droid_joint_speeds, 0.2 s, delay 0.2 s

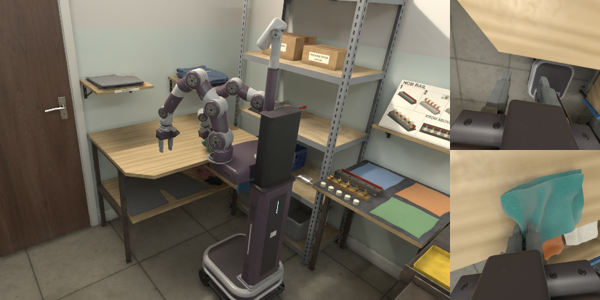R joints -32 37 20 87 -26 44 51, 447 -25 870, 8 -31 -95, 1 -95 31, 9. L joints 25 13 17 115 3 32 -27, 371 331 950, 5 0 -100, 0 -100 0, 45. Torso joints 677. Base. Camera -1088 1119 1744, 69 -58 -43, -62 -78 6

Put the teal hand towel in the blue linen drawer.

[0.17, -0.47, -0.01, 0.33, 0.01, -0.07, -0.23, 0.94, 0.00, 0.00, 0.00, 0.00, 0.00, 0.00, 0.00, 0.52, 0.000, 0.000, 0.000, 0.00]
